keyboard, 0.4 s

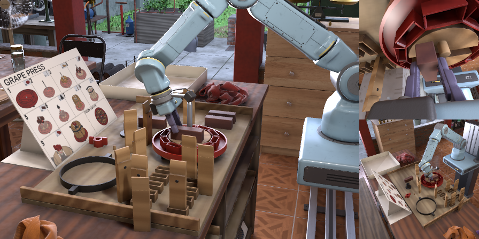R -15 513 1200, 35 93 -12, 31 0 95, 27. Base. Camera 621, 0 37 93, 100 0 0

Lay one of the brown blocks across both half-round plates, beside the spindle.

> z15
